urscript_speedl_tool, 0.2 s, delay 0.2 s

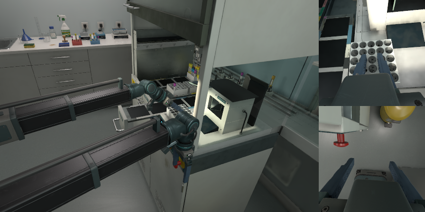R 106 630 536, 0 100 0, 38 0 -93, 80. L 127 547 870, 70 65 29, 39 0 -92, 24. Camera 1525, 2 52 85, 100 -4 0

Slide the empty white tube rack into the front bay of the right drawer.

speedl(in_tool([0.000, 0.000, 0.000, 0.00, 0.00, 0.00]), a=5) # right
rq_move(0) # right
speedl(in_tool([0.021, 0.002, -0.025, 0.00, 0.19, 0.00]), a=5) # left
rq_move(255) # left
